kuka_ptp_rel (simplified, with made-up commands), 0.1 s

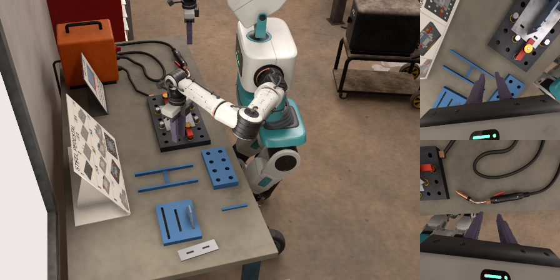R joints 119 78 -93 121 -71 108 46, 336 -350 178, 0 0 -100, -1 -100 0, 40. L joints 117 65 -103 112 105 -96 9, 404 311 141, 0 -1 -100, -60 -80 1, 30. Torso joints 312. Base. Camera 401 1652 1308, -6 -75 -66, -100 7 2

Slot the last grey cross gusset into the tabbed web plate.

L: PTP_REL {A1 -0.20, A2 3.15, A3 0.52, A4 -1.03, A5 -1.18, A6 -1.33, A7 -7.33}
